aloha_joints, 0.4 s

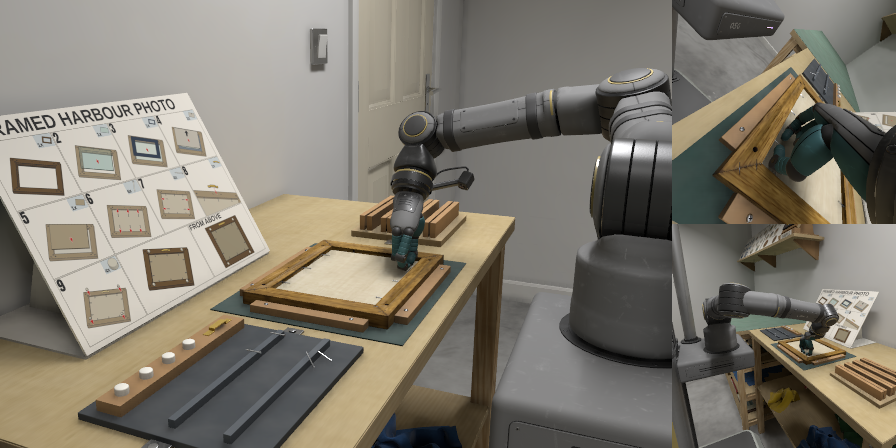R joints 92 75 78 95 -38 80 -99, 374 -187 13, 0 0 -100, 0 100 0, 3, tips 15 28 90, 15 51 91, 5 36 55. Torso joints 539. Base. Camera 88 725 352, 39 -88 -27, -91 -40 0
[1.612, 1.306, 1.358, 1.651, -0.658, 1.402, -1.723, 0.03, 0.015, 0.028, 0.090, 0.015, 0.051, 0.091, 0.005, 0.036, 0.055, 0.539, 0.000, 0.000, 0.000]

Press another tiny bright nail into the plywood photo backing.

[1.575, 1.311, 1.354, 1.612, -0.655, 1.407, -1.721, 0.02, 0.014, 0.029, 0.091, 0.015, 0.051, 0.091, 0.005, 0.036, 0.062, 0.539, 0.000, 0.000, 0.000]
